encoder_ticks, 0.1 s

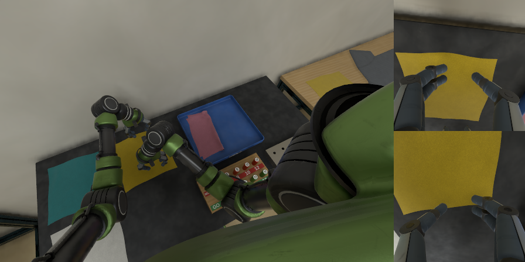R joints -27 1 109 34 -90 123, 419 17 57, 0 -2 -100, 1 -100 2, 45, tips 0 -32 145, 12 31 147, -12 31 147. L joints -13 26 75 38 -90 108, 612 28 58, 0 1 -100, 1 -100 -1, 45, tips 0 32 145, 12 -31 147, -12 -30 147. Torso joints 691. Base. Camera 94 -29 821, 45 -22 -86, -43 -90 0
1742,2060,3291,2440,1018,3444,45,0,-32,145,12,31,147,-12,31,147,1897,2348,2899,2479,1024,3274,45,0,32,145,12,-31,147,-12,-30,147,691,0,0,2048

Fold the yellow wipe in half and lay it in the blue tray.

1709,2072,3246,2424,1054,3445,45,0,-32,145,12,31,147,-12,31,147,1926,2327,2900,2471,1027,3247,45,0,32,145,12,-30,147,-12,-30,147,691,0,0,2048
